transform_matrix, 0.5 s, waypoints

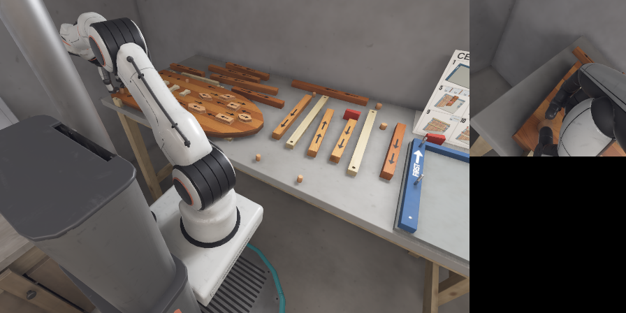R 333 721 907, 0 1 -100, 97 25 0, 6, tips 24 46 154, 26 82 157, 9 63 90, -14 60 80, -31 59 73. Base. Camera -196 -256 1409, 60 41 -69, 55 -83 -1
matrix: -0.252 0.968 0.000 0.333 0.968 0.252 0.005 0.721 0.005 0.002 -1.000 0.907; gripper: 0.006; thumb: 0.024 0.046 0.154; index: 0.026 0.082 0.157; middle: 0.009 0.063 0.090; ring: -0.014 0.060 0.080; little: -0.031 0.059 0.073
base: 0.000 0.000 0.000

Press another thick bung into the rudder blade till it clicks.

matrix: -0.252 0.968 0.000 0.333 0.968 0.252 0.004 0.721 0.004 0.000 -1.000 0.903; gripper: 0.000; thumb: 0.026 0.055 0.151; index: 0.027 0.073 0.153; middle: 0.009 0.064 0.089; ring: -0.014 0.061 0.080; little: -0.031 0.059 0.072
